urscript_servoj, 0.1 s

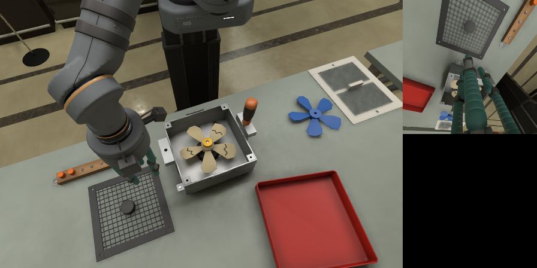R joints -24 59 50 75 -17 64 -38, 578 -196 155, 1 0 -100, -25 -97 0, 45. Torso joints 870. Base. Camera 807 -63 687, -50 4 -86, 15 99 -4
servoj([-0.4179, 1.0261, 0.8730, 1.3105, -0.2981, 1.1143, -0.6611])
rq_move(166)
set_torso([0.870])
set_base([0.000, 0.000, 0.0000])

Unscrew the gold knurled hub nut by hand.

servoj([-0.5690, 1.1659, 0.8604, 1.3343, -0.3052, 1.1134, -0.1476])
